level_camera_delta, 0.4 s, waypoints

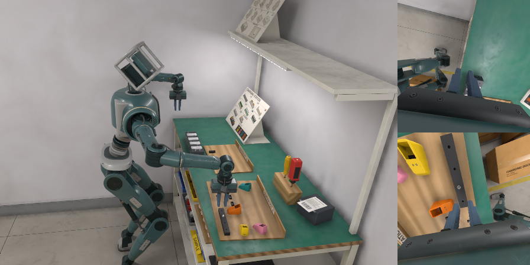R 151 928 1240, -1 100 0, -99 -1 -12, 20. L -104 816 2120, 0 100 0, 98 0 18, 16. Base. Camera 997, 2 42 91, 100 -5 0

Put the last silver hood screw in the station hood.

R507514463499500500500 L500500500 B500500500
